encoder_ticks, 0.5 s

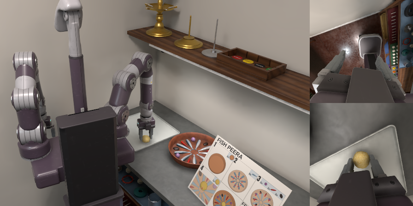R joints 57 29 33 115 2 4 129, 217 -426 35, 0 0 -100, 13 99 0, 50. L joints -14 0 37 125 1 18 -1, 293 128 136, -1 0 -100, -26 -97 0, 94. Torso joints 738. Base. Camera -1173 246 1118, 78 -40 -48, -45 -89 3
2692,2373,2420,3360,2069,2088,3514,50,1886,2050,2467,3468,2054,2258,2032,94,738,0,0,2048

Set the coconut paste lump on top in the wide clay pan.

2892,2320,2347,3345,2049,2232,3334,50,1885,2050,2467,3468,2054,2258,2032,94,738,0,0,2048
